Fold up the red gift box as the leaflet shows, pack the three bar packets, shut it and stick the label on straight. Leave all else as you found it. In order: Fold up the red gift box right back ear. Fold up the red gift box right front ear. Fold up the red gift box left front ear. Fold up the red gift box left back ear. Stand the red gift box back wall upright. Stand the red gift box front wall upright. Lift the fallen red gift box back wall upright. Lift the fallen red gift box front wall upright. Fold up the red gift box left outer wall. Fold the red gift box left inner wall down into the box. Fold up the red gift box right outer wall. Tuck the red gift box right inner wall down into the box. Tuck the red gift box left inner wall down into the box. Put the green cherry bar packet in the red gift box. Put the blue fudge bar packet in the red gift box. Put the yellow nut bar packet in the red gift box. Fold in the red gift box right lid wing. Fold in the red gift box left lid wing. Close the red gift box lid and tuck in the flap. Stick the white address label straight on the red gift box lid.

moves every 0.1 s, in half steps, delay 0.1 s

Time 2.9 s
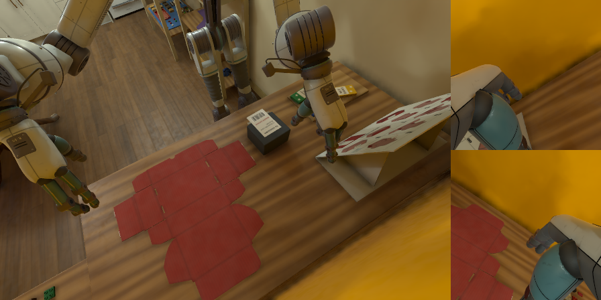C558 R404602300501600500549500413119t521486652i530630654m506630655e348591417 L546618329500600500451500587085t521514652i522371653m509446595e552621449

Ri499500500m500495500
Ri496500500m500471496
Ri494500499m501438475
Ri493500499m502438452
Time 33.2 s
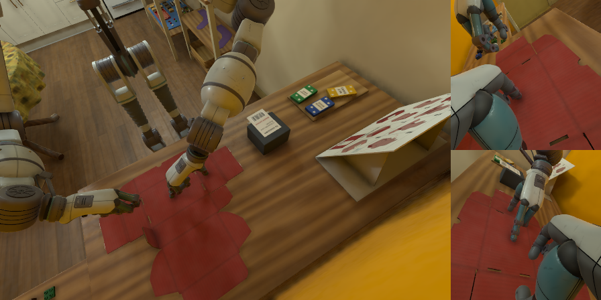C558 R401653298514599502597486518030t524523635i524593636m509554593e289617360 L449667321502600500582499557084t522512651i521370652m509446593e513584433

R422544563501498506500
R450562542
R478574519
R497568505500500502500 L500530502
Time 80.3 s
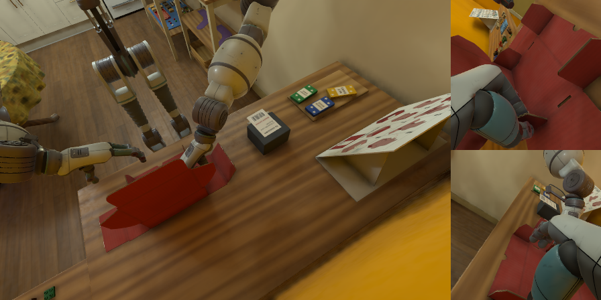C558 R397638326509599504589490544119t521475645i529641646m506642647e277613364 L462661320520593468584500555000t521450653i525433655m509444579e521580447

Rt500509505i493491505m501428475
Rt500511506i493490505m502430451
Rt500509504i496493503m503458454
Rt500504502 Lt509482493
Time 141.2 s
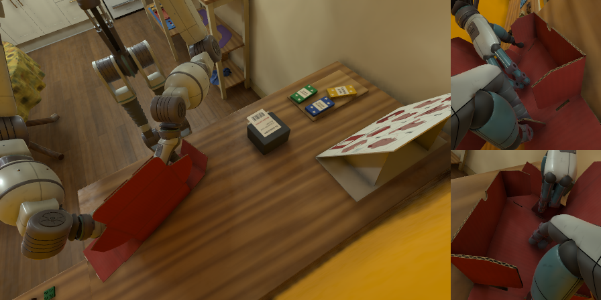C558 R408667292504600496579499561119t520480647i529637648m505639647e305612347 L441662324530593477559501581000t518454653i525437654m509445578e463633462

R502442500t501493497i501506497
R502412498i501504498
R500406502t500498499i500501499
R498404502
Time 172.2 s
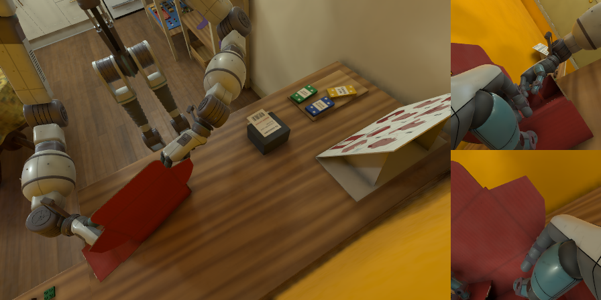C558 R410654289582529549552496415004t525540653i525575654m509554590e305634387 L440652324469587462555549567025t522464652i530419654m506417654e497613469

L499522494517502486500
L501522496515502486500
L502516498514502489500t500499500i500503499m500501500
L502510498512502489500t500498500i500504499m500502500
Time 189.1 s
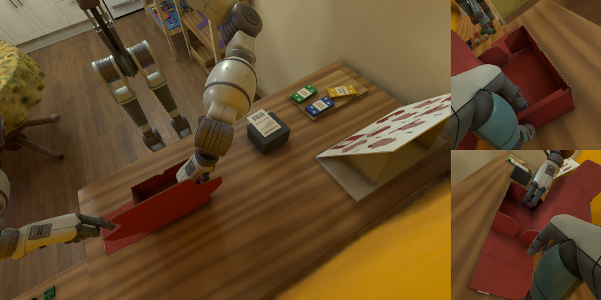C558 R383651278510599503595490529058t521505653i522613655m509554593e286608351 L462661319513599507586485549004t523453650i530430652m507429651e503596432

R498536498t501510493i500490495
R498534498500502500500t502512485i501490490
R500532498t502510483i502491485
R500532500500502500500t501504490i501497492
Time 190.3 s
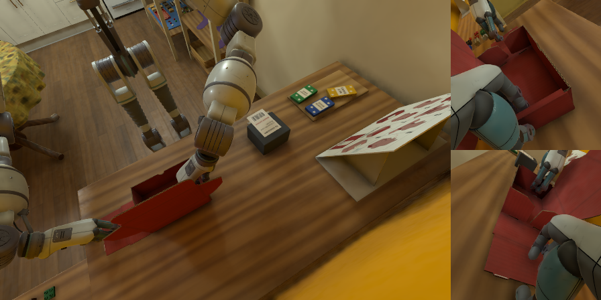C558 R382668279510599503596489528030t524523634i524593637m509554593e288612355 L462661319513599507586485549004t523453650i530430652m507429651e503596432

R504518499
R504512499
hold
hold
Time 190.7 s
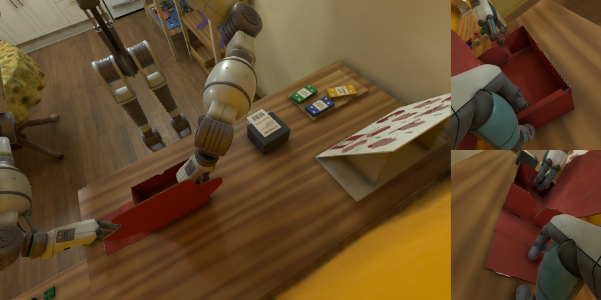C558 R382670279510599502596490528030t524523634i524593637m509554593e289612356 L462661319513599507586485549004t523453650i530430652m507429651e503595432

R504510499
hold
R511510502t500500502
R518510506t501500502
R523510509
R521512510
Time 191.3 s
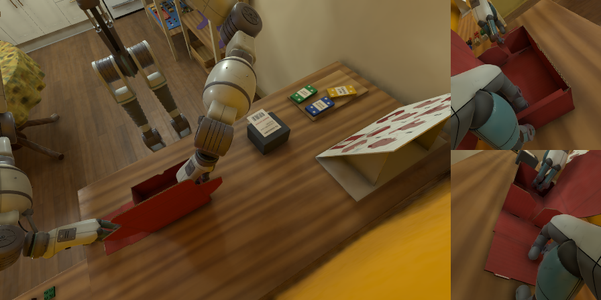C558 R383670279509600502596490528030t523523634i524593637m509554593e289613355 L462661319513599507586485549004t522453650i530430652m507429651e503595432

R521512510
R521512510
R518512508
hold
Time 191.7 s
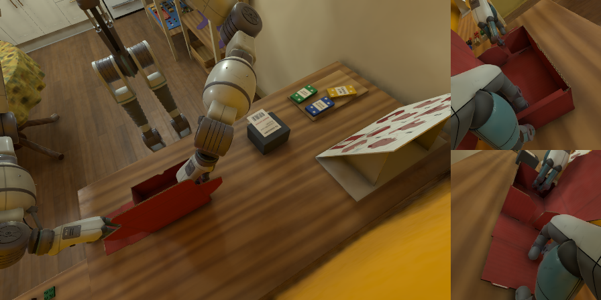C558 R386670281509600502596491528032t523521635i524593637m509554593e290613356 L462661319513599507586485549004t522453650i530430652m507429651e503595432

Rt502503500
hold
Rt502504500
R511512504t502504499
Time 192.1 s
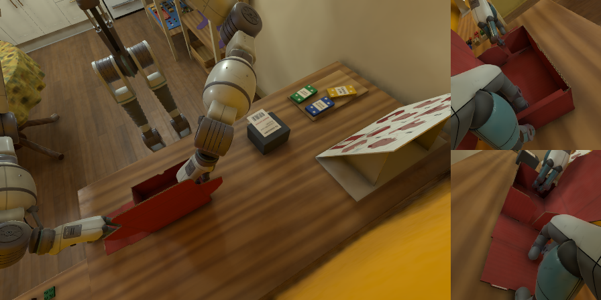C558 R386669281509600502596491528033t523521636i524593637m509554593e290613356 L462661319514599507586485549004t522453650i530430652m507429651e503595432

R511508504t502505499
R509504504t503505499
R509500504t503505499
R509498502t503506498
R506494501
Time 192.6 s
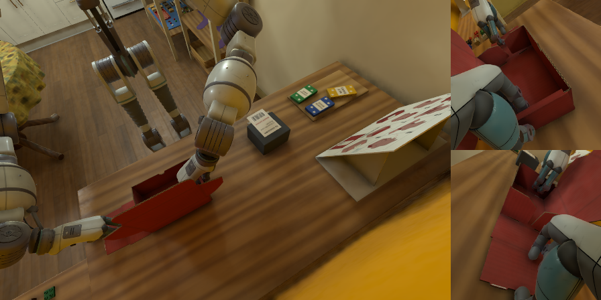C558 R387669281509600502595490528032t524521636i524593637m509554593e290613356 L463661319514599508586485549004t522454650i530430652m507429651e503596432

R508488500502502498500
R511484504503502495500t500506497
R516478507504502491500t500506497
R519472510504500491500t500507497
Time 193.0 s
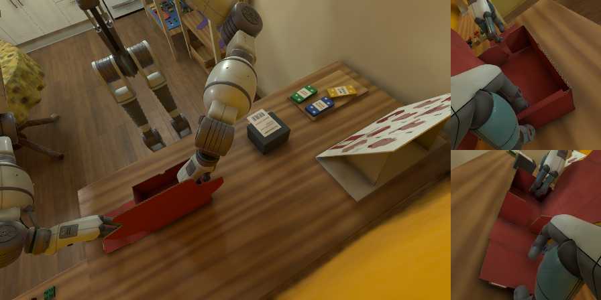C558 R387666281512599503595488527031t525522636i524593637m509554593e289613356 L463661319514599507585484549004t522454650i530431652m507429651e503595432

R525466513504500489500t500507497
R532462515504500489500t500507497e510512508
R541466519504502491500t500507497
R550472524
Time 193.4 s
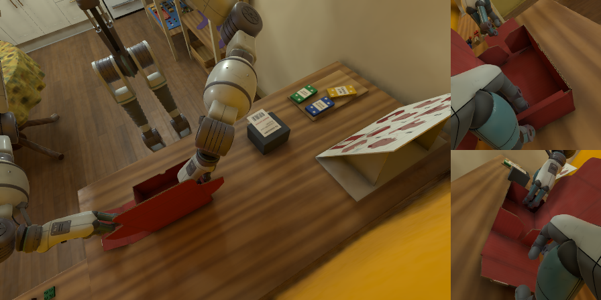C558 R390658283518598505594481527030t525523634i524593637m509554593e289613356 L463661319514599508585484550004t522454650i530431652m507429651e503595432

R555482527
R558490528502500498500
R557502526t499501502
R557512524t499499503
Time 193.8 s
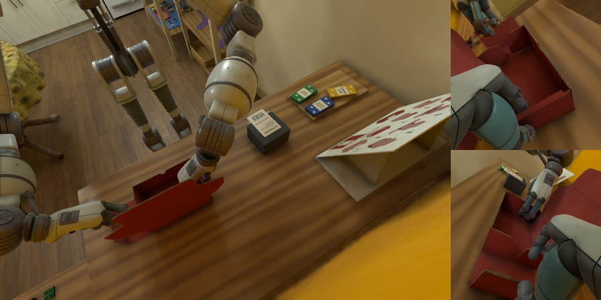C558 R400652288519598505594480527024t525529631i524593637m509554593e292615357 L463661319514599507585484550004t522454650i530431652m507429651e503595432

R552522523t499497504
R550530524t499496503
R544538521t499496502
R536546516
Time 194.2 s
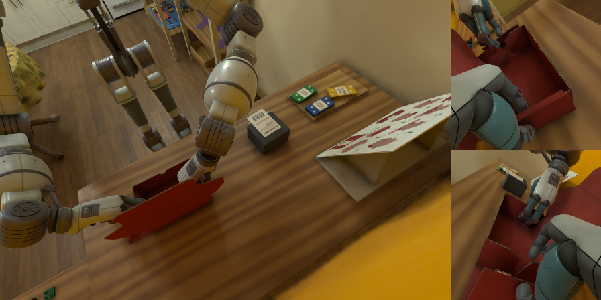C558 R410656293520598506594480527028t523525635i524593637m509554593e298618358 L463661319514599508585484550004t522454650i530431652m507429651e503596432

R523540511t500498501
R511524504
R497508497t501499500m500500503
R485482487
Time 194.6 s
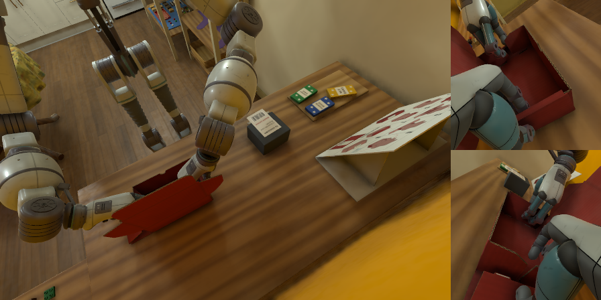C558 R414660296521598505594479527030t523523636i524593637m509554590e301620360 L463661319514599507585484550004t522454650i530431652m506429651e503595432

R470458478m499500503
R459440472502500500500
R451440472505498493500
R452448476508496482500t500500499m500500499
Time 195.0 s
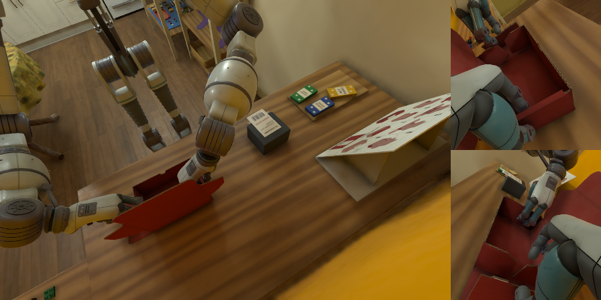C558 R408651292521598505594479527031t524522635i524593637m508554594e297618358 L463661319514599507585484550004t522454650i530431652m507429651e503596432

R456456477510494473500t500501499
R461464480511492469500
R465466481513492466500
R467468483513492466500
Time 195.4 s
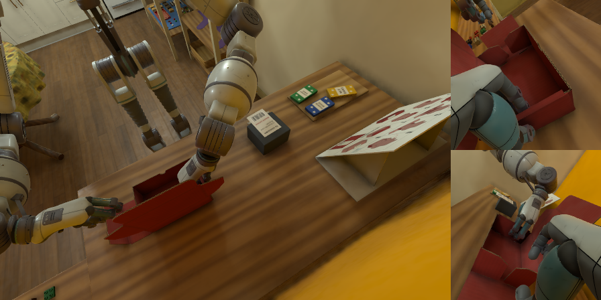C558 R399641289538592513587460529030t524523634i524593637m508554593e292616358 L463661319514599507585484550004t522454650i530431652m507429651e503596432

R468468485513492466500
R468470485513492466500
R477478487510494473500
R488490490505496487500
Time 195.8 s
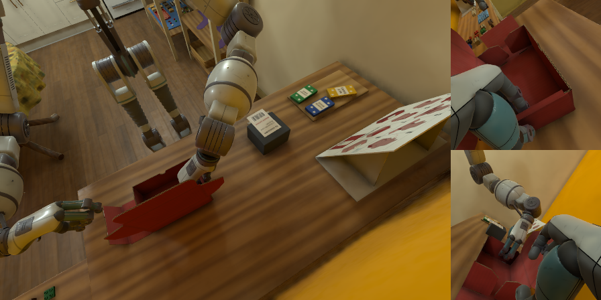C558 R394634286557579522573438529030t524523634i524593637m508554593e293617359 L463661319514599507585484550004t522454650i530431652m507429651e503595432

R499500496
hold
hold
hold
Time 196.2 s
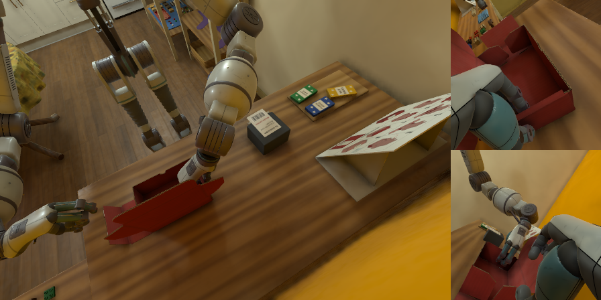C558 R393633286560577524571436529030t524523634i524593637m508554593e295617359 L463661319514599508585484550004t522454650i530431652m507429651e503595432

hold
Rt500499501i500501502m500500501
Rt500494509i500509511m500502514
Rt502481517i502522517m499515539
Rt498470516i503530513m498550556
Rt500473508i506523505m498565545
Rt497483500i505509500m499552519
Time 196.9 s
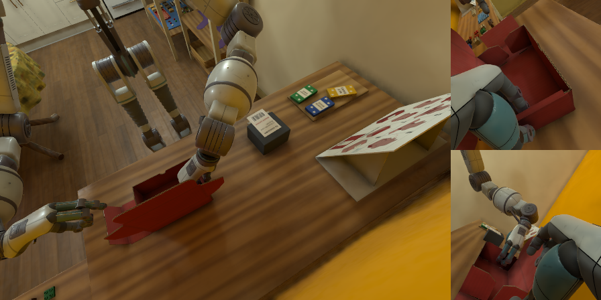C558 R393633286559577524571436529070t525504652i525618654m507571635e295617359 L463661319514599508585484550004t522454650i530431652m507429651e503595432

Ri503504499m500528501
Rt498497499m500514499
hold
hold
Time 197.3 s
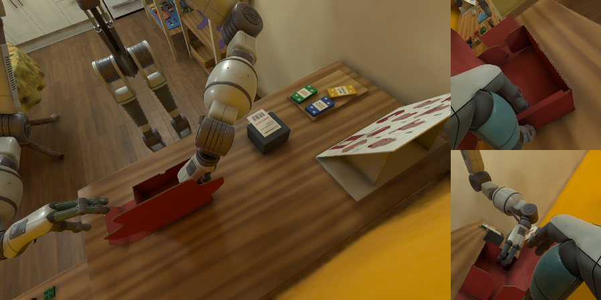C558 R393633286559577524571436529119t522487652i530629653m506626654e295617359 L463661319514599508585484550004t522454650i530431652m507429651e503595432

R500516498502500498500t500508501i500493501m500496500
R498530498503502495500t500511501i500490501m500491500
R498540498503502495500t500513501i500488501m500489500
R498538498503502495500i500490500m500489500
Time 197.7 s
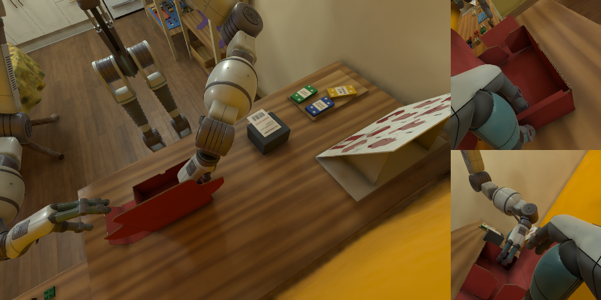C558 R393635286561576524570435528109t522494653i530623654m506625654e295618360 L463661319514599507585484550004t522454650i530431652m507429651e503595432

R500538498503502495500t500506500i500494500m500490500
R500538500503502495500t500505500i500495500m500495500
R502538500t500505500m500499500
R504536501502500498500t500512501i500492501m500497500
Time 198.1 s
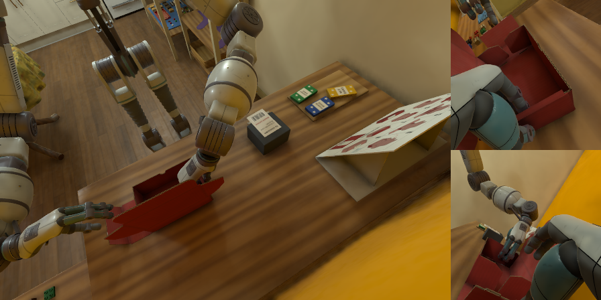C558 R392642286564573525568431526089t522503653i530613654m506612654e297620362 L463661319514599507585484550004t522454650i530431652m507429651e503595432

R507536503502500498500t500503500i500498500m500499500
R509536502501500496500t500498500i500501500m500499500
R511536502
R511534502502500498500
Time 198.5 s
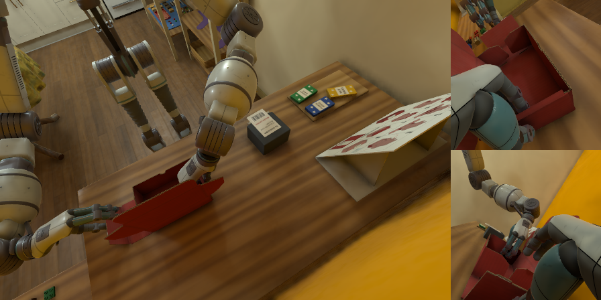C558 R393649287566571525566430525081t521509653i530609655m506611654e300622363 L463661319514599508585484550004t522454650i530431652m507429651e503595432

R511534504
R513532505502500498500t500499500
R518522506
R525512509
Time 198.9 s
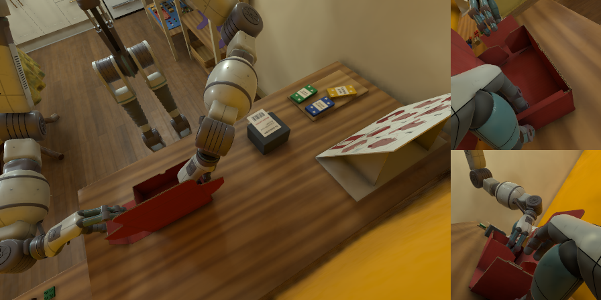C558 R396655288567570526565428525084t521506653i530611655m506611654e303623364 L463661319514599508585484550004t522454650i530431652m507429651e503595432

R527504510
R527504512
R523494509
R518484508
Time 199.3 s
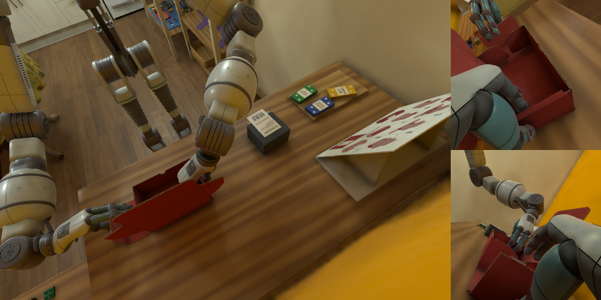C558 R400656290567570526565428525086t521504653i530611655m506611654e305624365 L463661319514599508585484550004t522454650i530431652m507429651e503595432

R518474506
R520468506t501505500
R523466509t502507501
R527468510t502509501
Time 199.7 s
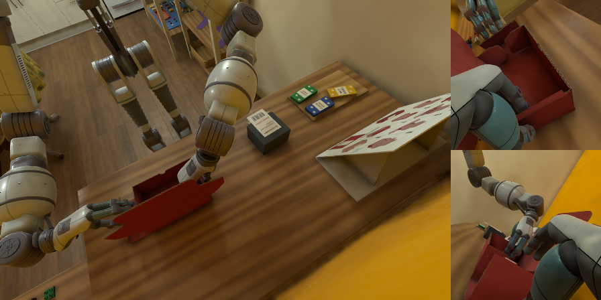C558 R403651292566570526566429525091t520499653i530611655m506611654e304625366 L463661319514599508585484550004t522454650i530431652m507429651e503595432

R532472513t502510501
R536474516503500495500t502513501
R541476519t502515501
R541480519t502517501
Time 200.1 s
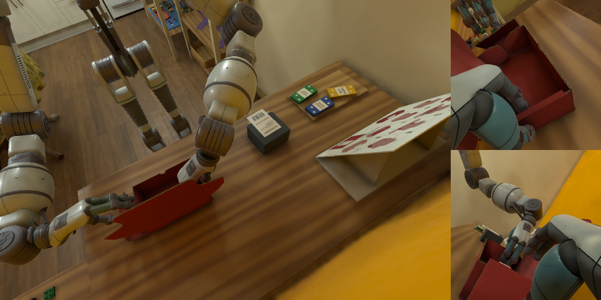C558 R406644293566571525566430525093t521497652i530611655m506611654e304625366 L463661319514599508585484550004t522455650i530431652m507429651e503595432

R534494515t503517501
R523508509t503514501
R513514503504500491500
Rt501496501
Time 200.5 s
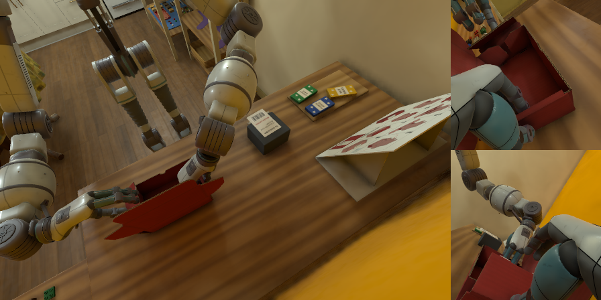C558 R411639296566571525566430526072t522518653i530611655m506611654e305625367 L463661319514599507585484550004t522454650i530431652m507429651e503595432

Rt500490501 L498522502
Rt499486500
Rt499484500
Rt499482500
